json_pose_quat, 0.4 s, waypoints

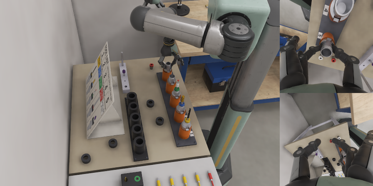R 416 -368 1135, 0 0 -100, -100 1 0, 30, tips 0 -25 145, 23 102 129, 0 23 146, -23 102 130. L 283 -116 981, -7 1 -100, 87 50 -6, 24, tips 0 23 144, 23 -78 145, 0 -19 145, -23 -78 145. Base. Camera 289 984 1951, 9 -66 -74, -99 -15 1
{"right": {"position": [0.416, -0.368, 1.135], "rotation": [0.001, -0.705, 0.709, 0.002], "gripper": 0.030, "thumb": [0.000, -0.025, 0.145], "index": [0.023, 0.102, 0.129], "middle": [0.000, 0.023, 0.146], "ring": [-0.023, 0.102, 0.130]}, "left": {"position": [0.283, -0.116, 0.981], "rotation": [0.034, -0.501, -0.865, 0.015], "gripper": 0.024, "thumb": [0.000, 0.023, 0.144], "index": [0.023, -0.078, 0.145], "middle": [0.000, -0.019, 0.145], "ring": [-0.023, -0.078, 0.145]}, "base": [0.000, 0.000, 0.000]}

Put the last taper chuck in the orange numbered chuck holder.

{"right": {"gripper": 0.034, "thumb": [0.000, -0.029, 0.145], "index": [0.023, 0.102, 0.130], "middle": [0.000, 0.027, 0.147]}, "left": {"position": [0.283, -0.116, 0.975], "rotation": [0.033, -0.501, -0.865, 0.016], "gripper": 0.009, "thumb": [0.000, 0.010, 0.140], "middle": [0.000, 0.000, 0.138]}}
